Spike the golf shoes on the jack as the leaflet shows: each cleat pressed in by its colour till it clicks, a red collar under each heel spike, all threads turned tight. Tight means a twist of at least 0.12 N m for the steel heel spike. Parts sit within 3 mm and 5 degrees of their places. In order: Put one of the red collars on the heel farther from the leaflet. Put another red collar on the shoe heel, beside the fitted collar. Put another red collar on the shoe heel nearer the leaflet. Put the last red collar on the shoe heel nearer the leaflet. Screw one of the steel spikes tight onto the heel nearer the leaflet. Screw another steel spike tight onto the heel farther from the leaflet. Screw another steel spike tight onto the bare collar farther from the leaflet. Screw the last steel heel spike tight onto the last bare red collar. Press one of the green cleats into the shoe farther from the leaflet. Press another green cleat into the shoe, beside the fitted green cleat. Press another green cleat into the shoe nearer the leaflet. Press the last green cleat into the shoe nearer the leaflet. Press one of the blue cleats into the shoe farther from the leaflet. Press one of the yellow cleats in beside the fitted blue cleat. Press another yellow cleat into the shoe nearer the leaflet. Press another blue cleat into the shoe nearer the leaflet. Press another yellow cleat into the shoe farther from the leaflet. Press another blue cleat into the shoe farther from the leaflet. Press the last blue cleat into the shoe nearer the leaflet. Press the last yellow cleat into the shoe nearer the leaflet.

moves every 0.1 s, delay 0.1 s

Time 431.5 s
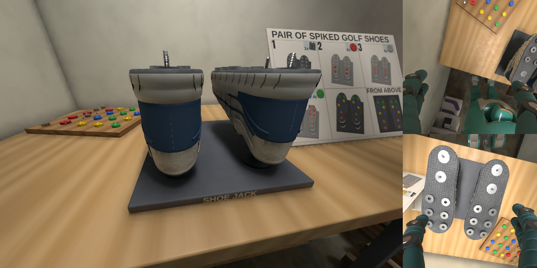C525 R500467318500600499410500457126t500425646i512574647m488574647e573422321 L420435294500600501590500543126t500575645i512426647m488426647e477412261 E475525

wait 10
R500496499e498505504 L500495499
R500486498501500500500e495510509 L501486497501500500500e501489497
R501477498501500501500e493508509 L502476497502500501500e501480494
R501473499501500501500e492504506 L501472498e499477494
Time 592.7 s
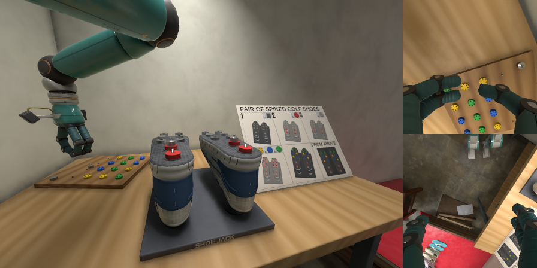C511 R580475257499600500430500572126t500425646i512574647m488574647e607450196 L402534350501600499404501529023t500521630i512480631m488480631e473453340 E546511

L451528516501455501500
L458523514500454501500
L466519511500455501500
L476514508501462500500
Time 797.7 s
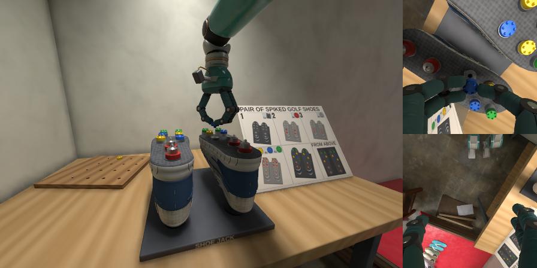C511 R579475257499600500430500572126t500425646i512574647m488574647e607450196 L508509349500600500427500568014t500519630i512487631m488487631e527452276 E546511

L501514499
L501514499
L500510500
L500507500
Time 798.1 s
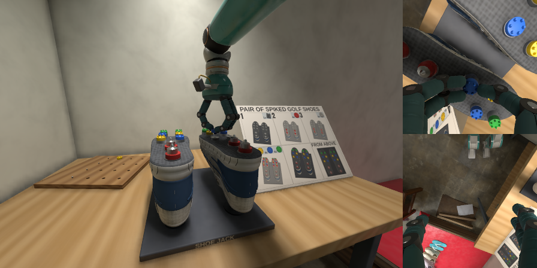C511 R579475257499600500430500572126t500425646i512574647m488574647e607450196 L509515349500600500427500568014t500519630i512487631m488487631e527455276 E546511

L500506500
L500505500
L500504500
hold
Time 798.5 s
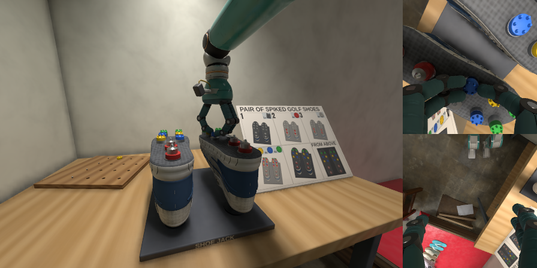C511 R579475257499600500430500572126t500425646i512574647m488574647e607450196 L509517349500600500427500568014t500519630i512487631m488487631e527456276 E546511

hold
hold
L500503500t500494498i500506496m500506497
L500505500t500490495i500510494m500509495
L500507500t500486493i500512493m500512494
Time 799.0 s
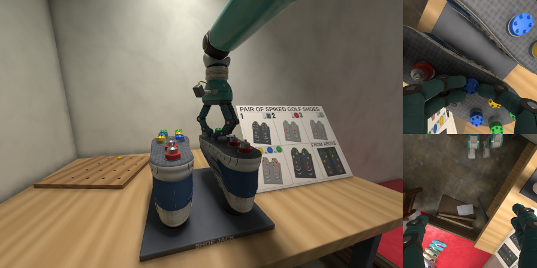C511 R579475257499600500430500572126t500425646i512574647m488574647e607450196 L509517349500600500427500568014t500519630i512487631m488488630e527456276 E546511

L500509500t500484491i500513493m500513493
L500511500t500482490i500515492m500514492
L500512500t500482489i500515491m500515491
Lt500481488i500515492m500514492
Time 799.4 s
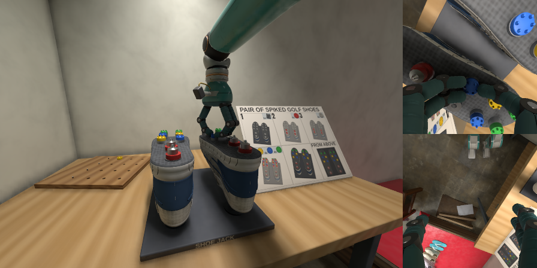C511 R579476257499600500430500572126t500425646i512574647m488574647e607450196 L509518349500600501427500568014t500519630i512487630m488488630e527457276 E546511

hold
L500507500m500514493
L500504500
L500500500
L500496500
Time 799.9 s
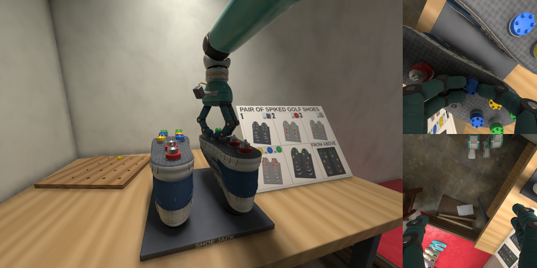C511 R580475257499600500430500572126t500425646i512574647m488574647e607450196 L509517349500600501427500568014t500519630i512487630m488488630e528456276 E546511

hold
Lt500483489i500514492m500513492
Lt500482487i500515491m500515491
hold
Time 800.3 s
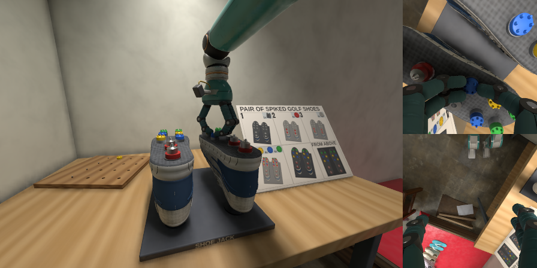C511 R579475257499600500430500572126t500425646i512574647m488574647e607450196 L509517349500600500427500568014t500518630i512487631m488488631e527456276 E546511

Lt500486491i500512493m500512493
L500497500t500495497i500504498m500504498
Lt500501500i500499500m500499500
Lt500502500i500498500m500498500
Lt500504500i500496500m500496500
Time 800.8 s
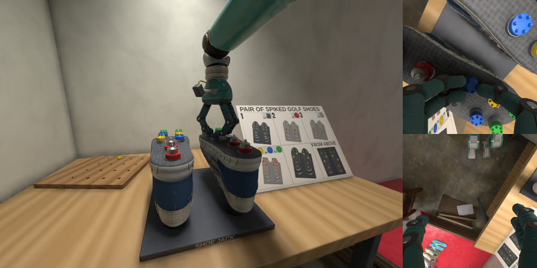C511 R579475257499600500430500572126t500425646i512574647m488574647e607450196 L509516349501600501427500569014t500519630i512487631m488488631e527456276 E546511

Lt500505500i500494500m500494500
Li500493500m500492500
Li500495499
Lt500500499
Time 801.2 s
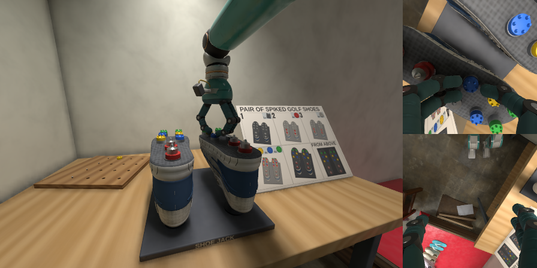C511 R579475257499600500430500572126t500425646i512574647m488574647e607450196 L509516349500600500427500568025t500523630i512480631m488481631e527456276 E546511

hold
L500500500
L500498500
L500494500
L500487500
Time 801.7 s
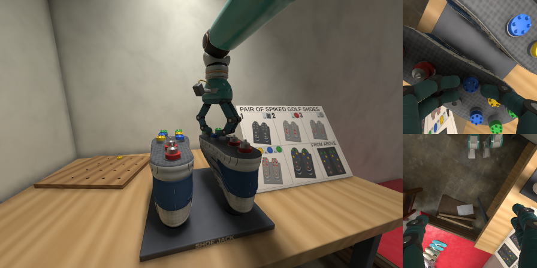C511 R579475257499600500430500572126t500425646i512574647m488574647e607450196 L509516349500600500427500568027t500523629i512479630m488478631e527455276 E546511

L498482501500501500500
L489480506500502500500
L478482513e494484517
L464488521499502500500e490484530
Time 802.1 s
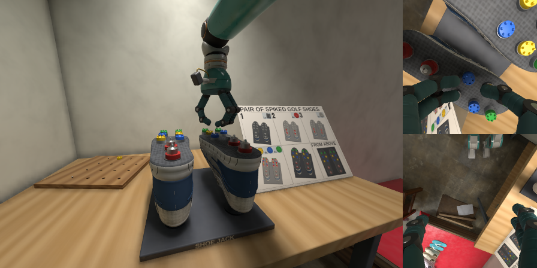C511 R579475257499600500430500572126t500425646i512574647m488574647e607450196 L506509350500600501428500570027t500523629i512479630m488478631e526452277 E546511

L453495526e487489539
L447498529500502500500e483492543
L447500529e480494544
L447499529501502501500e476494543
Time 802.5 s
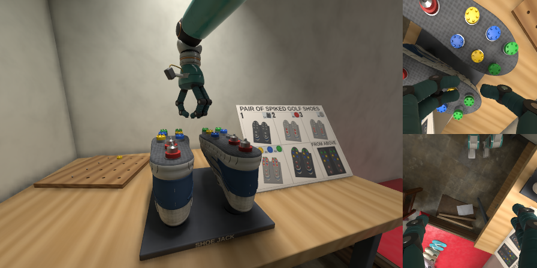C511 R579475257499600500430500572126t500425646i512574647m488574647e607450196 L488505360500600499430501571027t500523629i512479630m488478631e521446293 E546511

L448501529e473496543
L448500529501502500500
L448503528500502500500
L449509528500502500500
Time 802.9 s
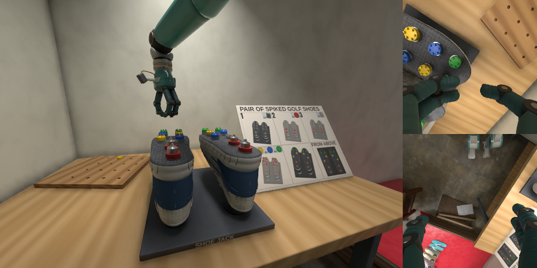C511 R580475257499600500430500572126t500425646i512574647m488574647e607450196 L461506374500600500432500574027t500523629i512479630m488478631e505444317 E546511

L451519527
L454527525501501500500
L456532524501502500500
L458535523
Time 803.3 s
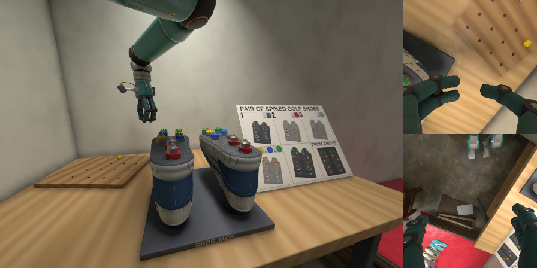C511 R579475257499600500430500572126t500425646i512574647m488574647e607450196 L443513385500600499434501575027t500523629i512479630m488478631e492448329 E546511

L458536523501502501500
L458536523501502500500
L459536523
L459536522501501500500
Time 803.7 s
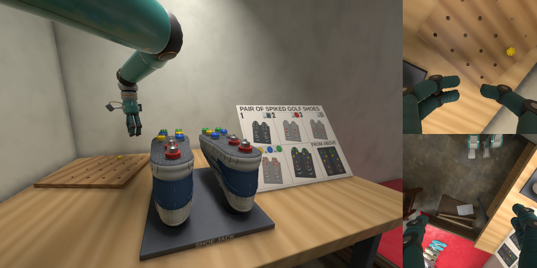C511 R580475257499600500430500572126t500425646i512574647m488574647e607450196 L424528395500600499436501577027t500523629i512479630m488478631e474460340 E546511

L460536522501502500500
L465531519501502500500
L472525515501502500500
L480518511
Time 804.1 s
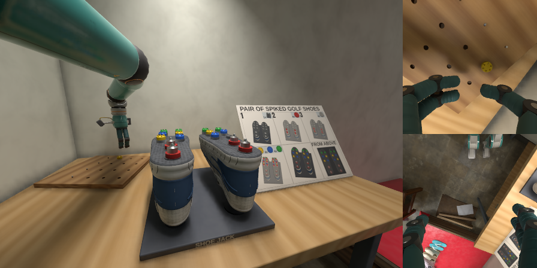C511 R579475257499600500430500572126t500425646i512574647m488574647e607450196 L407543404500600499438500579027t500523629i512479630m488478631e452473345 E546511

L487512507
L494506504
hold
L501500500500501500500
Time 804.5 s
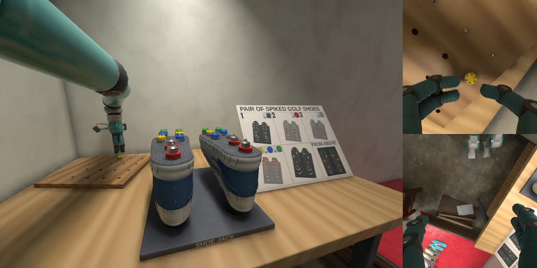C511 R579475257499600500430500572126t500425646i512574647m488574647e607450196 L400549407500600500439500579027t500523629i512479630m488478631e440479345 E546511

L501500500
L500500500500500500500
L500502500e500505499
L500509501e497512498
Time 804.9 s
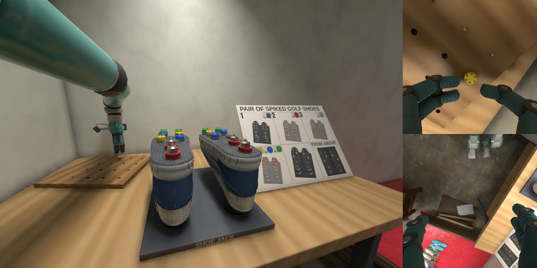C511 R580475257499600500430500572126t500425646i512574647m488574647e607450196 L400549408500600500440500580027t500523629i512479630m488478631e439479345 E546511

L500516500e495516498
L500517500
L500513500
L500509500
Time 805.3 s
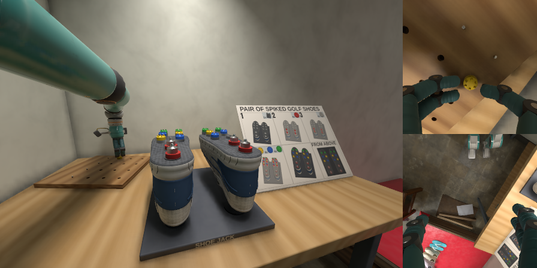C511 R579475257499600500430500572126t500425646i512574647m488574647e607450196 L400555408500600500440500580027t500523629i512479630m488478631e437485344 E546511

L500506500
hold
hold
hold
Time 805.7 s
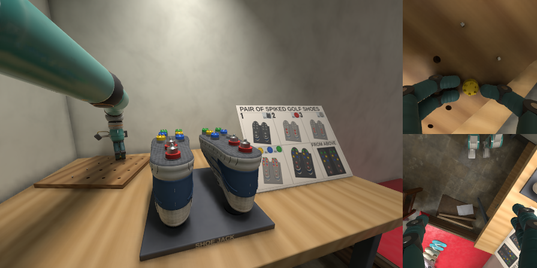C511 R579475257499600500430500572126t500425646i512574647m488574647e607450196 L400557408500600500439500580027t500523629i512479630m488478631e437486343 E546511

Lt500494500i500505500m500506499
hold
hold
Lt500497500i500505500m500505500
Lt500502500i500505500m500505500
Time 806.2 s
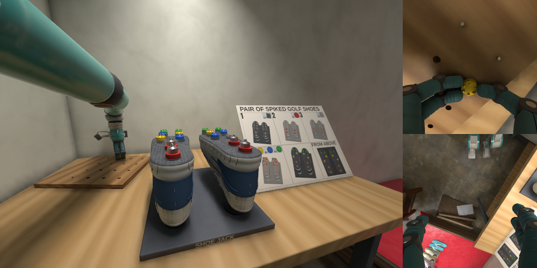C511 R579475257499600500430500572126t500425646i512574647m488574647e607450196 L400557408500600500439500580017t500518629i512483630m488484630e437486343 E546511

Li500505500m500505500
Lt500501500i500501500m500500499
Lt500497499i500500499m500500499
Lt500494498i500501499m500500499
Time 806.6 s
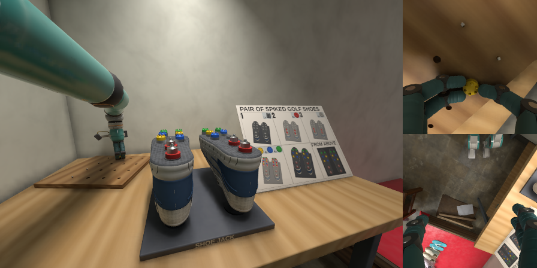C511 R579475257499600500430500572126t500425646i512574647m488574647e607450196 L400557408500600500439500580016t500520630i512486631m488487630e437486343 E546511

Lm500502499
L500498500i500503499m500503499
L500494500m500504499
L500489500
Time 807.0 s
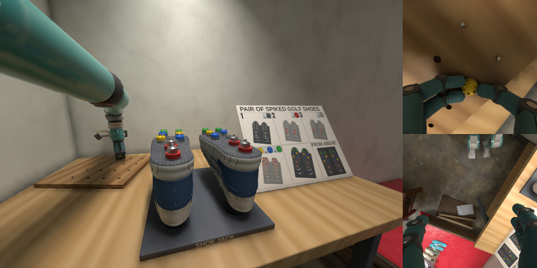C511 R579475257499600500430500572126t500425646i512574647m488574647e607450196 L400556408500600500439500580015t500518629i512485631m488486630e437486344 E546511

L502484499500499500500i500504498
L508479496
L518476493500499500500
L528472488500498500500e549484501
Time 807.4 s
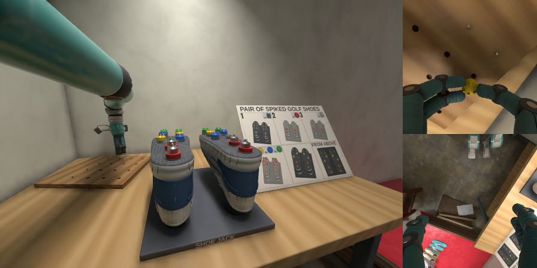C511 R579475257499600500430500572126t500425646i512574647m488574647e607450196 L403549407500600500439500579014t500518629i512485631m488486631e442482345 E546511

L537467483
L542464481499498501500
L543464480499498501500
L543464480499498500500
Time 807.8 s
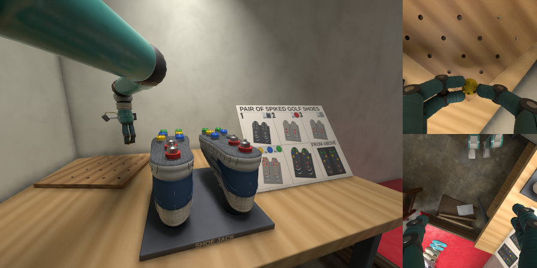C511 R579475257499600500430500572126t500425646i512574647m488574647e607450196 L419534399500600501436499577014t500518629i512485631m488486631e466473343 E546511

L544464479499498500500
L543464479499498500500
L543465480499498500500
L544466480499498500500
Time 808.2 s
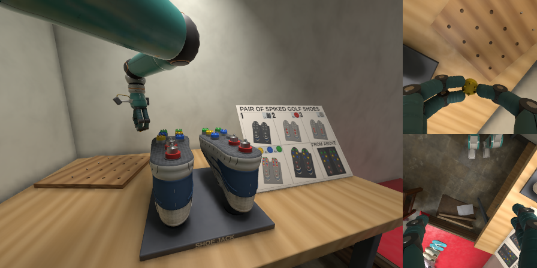C511 R579475257499600500430500572126t500425646i512574647m488574647e607450196 L438518390500600501434499575014t500518629i512485631m488486631e487463335 E546511

L546469479499498500500
L548475478
L550483476499498500500
L553489475
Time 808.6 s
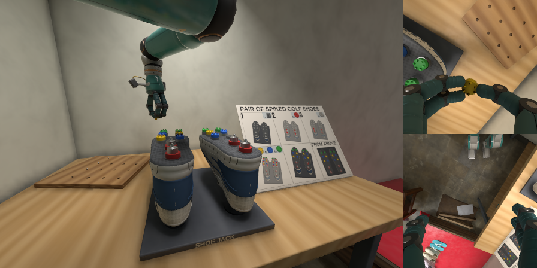C511 R579475257499600500430500572126t500425646i512574647m488574647e607450196 L459506381500600501432499573014t500518629i512485631m488486631e502455323 E546511

L553492475499498500500
L553494475
L553495475500498500500
L554495475t500497499m500504497
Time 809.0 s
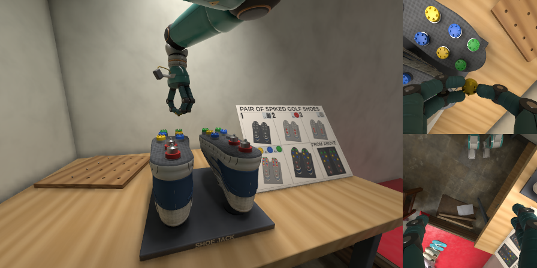C511 R579475257499600500430500572126t500425646i512574647m488574647e607450196 L485502368500600501430499571014t500518629i512485631m488486631e519456302 E546511

L554495475499498500500e517499462
L554495475
L553496474500498499500t500498500m500504498e511497464
L546504478500498500500i500503499m500503498e508495468
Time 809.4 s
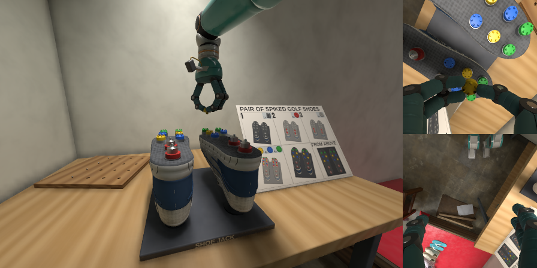C511 R579475257499600500430500572126t500425646i512574647m488574647e607450196 L509500357500600500428500569015t500518629i512486631m488487630e526456285 E546511

L535515484
L521521490499499499500i500502499
L510519495500498499500
L504513498
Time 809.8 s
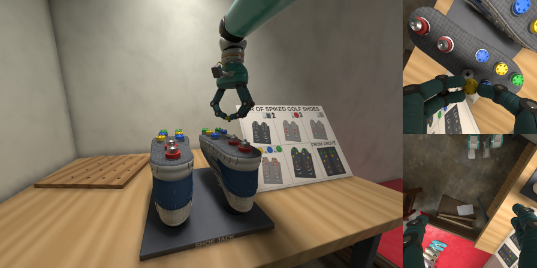C511 R580475257499600500430500572126t500425646i512574647m488574647e607450196 L519507352500600500426500568015t500518630i512486631m488487630e527457278 E546511

hold
hold
hold
L500508500
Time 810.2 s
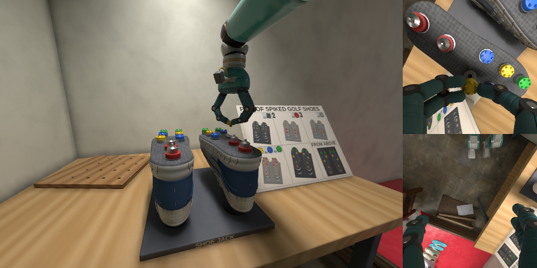C511 R579475257499600500430500572126t500425646i512574647m488574647e607450196 L520509352500600500426500567015t500518630i512486631m488487630e528459277 E546511

L501516500
L501516500
L500510500
L500507500
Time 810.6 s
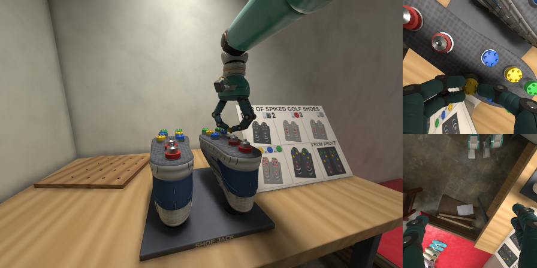C511 R580475257499600500430500572126t500425646i512574647m488574647e607450196 L520514352500600500426500567015t500518630i512486631m488487630e528462277 E546511

L500505500
L500504500
L500503500
L500502500
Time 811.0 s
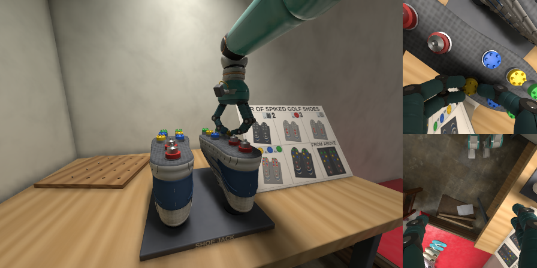C511 R579475257499600500430500572126t500425646i512574647m488574647e607450196 L520517352500600500426500567015t500518630i512486631m488487630e528463277 E546511

hold
hold
L500503500t500496498i500503498m500504498
L500506500t500492496i500506497m500507497
L500507500t500488493i500510495m500510494
